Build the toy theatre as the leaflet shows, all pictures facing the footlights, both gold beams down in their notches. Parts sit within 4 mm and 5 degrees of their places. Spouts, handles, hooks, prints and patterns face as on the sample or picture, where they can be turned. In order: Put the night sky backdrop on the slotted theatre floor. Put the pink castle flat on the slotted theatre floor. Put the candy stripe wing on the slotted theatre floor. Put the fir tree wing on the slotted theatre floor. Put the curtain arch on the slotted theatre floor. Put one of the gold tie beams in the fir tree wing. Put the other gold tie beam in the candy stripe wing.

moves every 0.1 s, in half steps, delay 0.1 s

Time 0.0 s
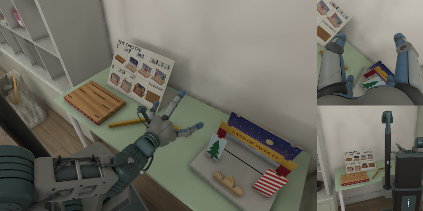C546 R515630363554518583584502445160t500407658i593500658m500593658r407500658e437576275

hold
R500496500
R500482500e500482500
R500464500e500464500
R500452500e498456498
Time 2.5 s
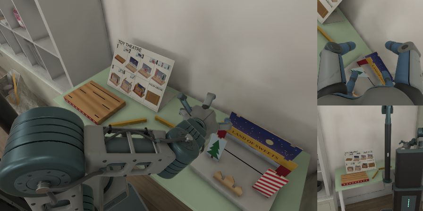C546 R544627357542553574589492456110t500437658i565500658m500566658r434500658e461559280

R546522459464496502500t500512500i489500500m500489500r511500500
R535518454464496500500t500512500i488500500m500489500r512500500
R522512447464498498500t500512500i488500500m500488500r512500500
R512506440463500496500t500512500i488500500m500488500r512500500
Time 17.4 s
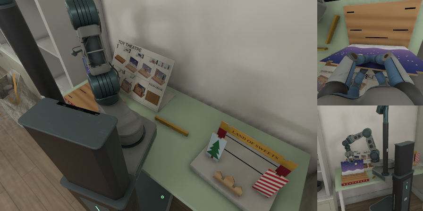C546 R411653469514598488489514598004t500489656i512500656m500512656r488500656e431560417

R502506502t501520488i475501483m502467475r525501483
R500508500t501519488i475501483m502467475r525501483
R500508500t501519488i475501483m503467475r525501483
Rt501520488i475501483m503467475r525501483
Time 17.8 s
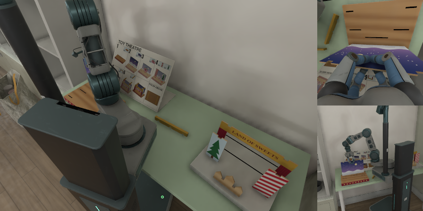C546 R412655469514598487489514598004t500489656i512500656m500512656r488500656e431561418

Rt501520488i475501483m503467475r525501484
Rt501520488i475501483m503467475r525501484
Rt501520488i475501483m503467475r525501484
R500502500t501520488i475501483m503467475r525501484
R498508498500500498500t501520488i475501483m503467475r525501484
R496512498502500496500t501520488i475501483m503467475r525501484
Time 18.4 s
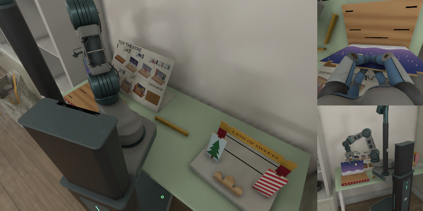C546 R412656469514598488489514598004t500489656i512500656m500512656r488500656e431561418

R494514499t501520488i475501484m503467475r525501484
R496512498502500498500t501520488i475501484m503467475r525501484
R498510498t501520488i475501484m503467475r525501484
R498504498500500498500t501520488i475501484m503467475r525501484
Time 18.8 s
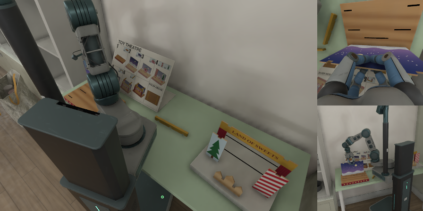C546 R411658469516598488490514599004t500489656i512500656m500512656r488500656e429561419

Rt501520488i475501484m503467475r525501484
Rt501520487i475501483m503467474r525501483
Rt501520487i475501483m503467474r525501483
R500502500t501518489i477501485m503469478r523501486
Rt500508495i489500494m501485491r511500494
Rt500499500i501500500m500501500r499500500
Rt500498500i503500500m500503500r497500500
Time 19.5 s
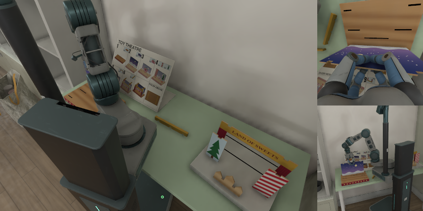C546 R411659469517598488490514599005t500488656i512500656m500512657r487500656e428562420

Rt500496500i504500500m500504500r496500500
Rt500486500i513500500m500514500r486500500
Rt500483501i516500501m500516500r484500501
Rt500488501i512500501m500512500r489500501
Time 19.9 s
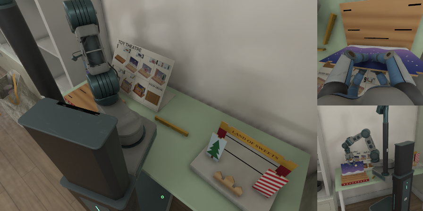C546 R411659469517598488490514599024t500478656i521500657m500521657r478500656e428562420

Rt500497501i505500501m500504501r496500501
hold
Rm500499500r501500500
R504490498
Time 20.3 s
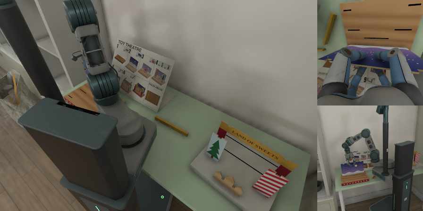C546 R411659469517598488490514599038t500471657i529500658m500529658r471500657e428562420

R509476493
R519456486
R530436477
R543428473504504498500
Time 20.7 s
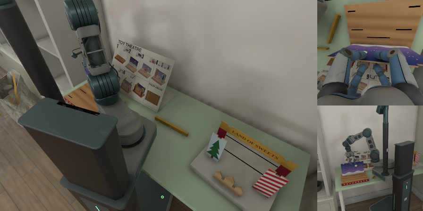C546 R413652467517598488490513599037t500472657i529500658m500528657r471500657e431560416

R559432473507512493500e534488444
R574442476511520491500e532492446
R586454477515528488500
R592464478519532486500
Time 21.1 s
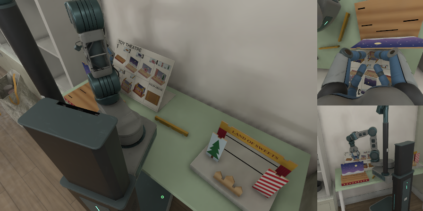C546 R427639461519598494501506600037t500472657i529500658m500528657r471500657e439558404

R592470478519532486500
R592472478519532488500
R592474478519532488500
R592476478519532488500
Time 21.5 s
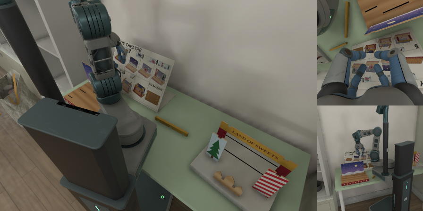C546 R444633458525597501521493598037t500472657i529500658m500528657r471500657e447558393

R590476478521534490500
R592478476521534490500
R592478474519534492500
R590478474519534492500
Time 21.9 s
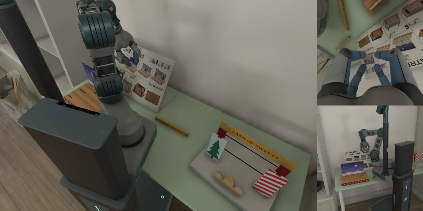C546 R466627452533594510545475586037t500472657i529500658m500528657r471500657e452561384

R591480472519534492500
R591480470519534494500
R591480468520534496500
R591480466520534496500
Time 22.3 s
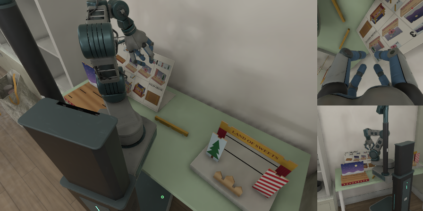C546 R485622447539591515563462568037t500472657i529500658m500528657r471500657e454565375

R590482462518534496500
R590484458516536498500
R590484454516536498500
R587486450514536498500
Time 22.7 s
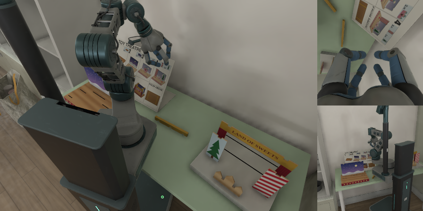C546 R505619438544588516577454544037t500472657i529500658m500528657r471500657e454569369

R585488447512536501500
R582488443510538501500
R582490439508538501500
R577492433506538501500
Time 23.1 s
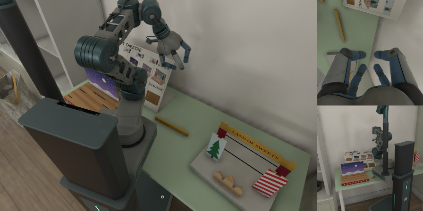C546 R523616426547588511586452517037t500472657i529500658m500528657r471500657e453572369

R575496429506538501500
R571498428506538501500
R568500424504538502500
R566504420504538502500
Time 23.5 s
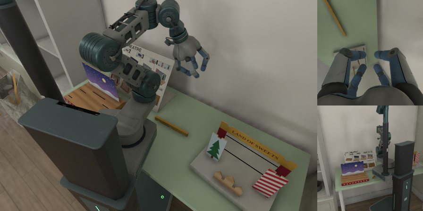C546 R539615411547588502588454490037t500472657i529500658m500528657r471500657e455572372

R563506417504538500500
R559508415504538500500
R557510415504538500500
R555514414506538499500e533492490
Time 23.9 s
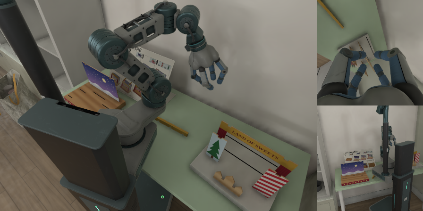C546 R551616395545589493583455467037t500472657i529500658m500528657r471500657e460571374

R553516412508538499500
R551518412510538499500
R547520414512536499500
R541526415512536499500
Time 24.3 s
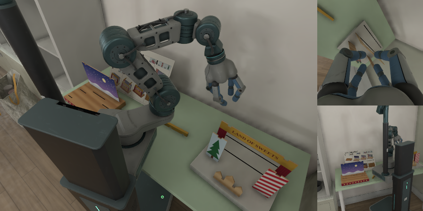C546 R564620374541590485568459440037t500472657i529500658m500528657r471500657e468568373

R537530415514536500500
R531536418514534502500
R525540419515534504500
R518546422517534506500
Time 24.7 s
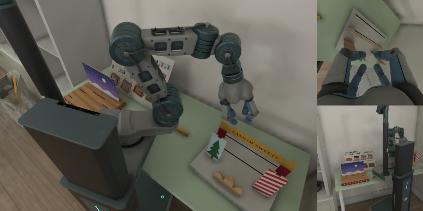C546 R571626358536592484553466422037t500472657i529500658m500528657r471500657e476565370

R514550426517532508500
R508556427517532512500
R501562432516532514500
R495566434516530516500
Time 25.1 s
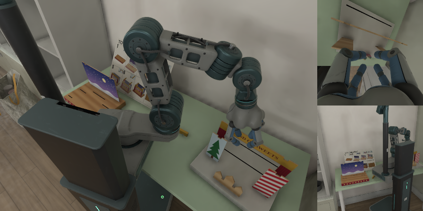C546 R574639340523597488531481407037t500472657i529500658m500528657r471500657e489560366

R489568439516528518500
R484568443514526519500
R482568450512524519500
R482554464510518517500
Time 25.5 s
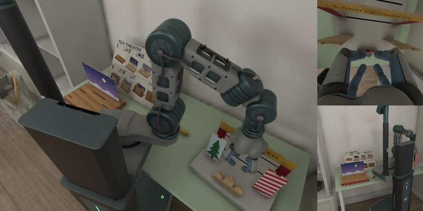C546 R571654327508600496512495401037t500472657i529500658m500528657r471500657e505557358

R487536475505512511500
R493518489503506506500
hold
hold
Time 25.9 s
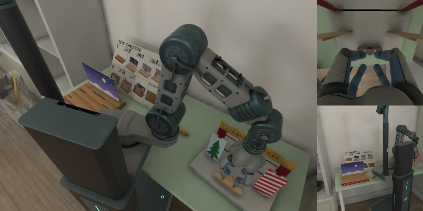C546 R568661323500600500504500400037t500472657i529500658m500528657r471500657e514558352

hold
hold
R498512500t500505500i494500500m500496500r505500500
R498526498
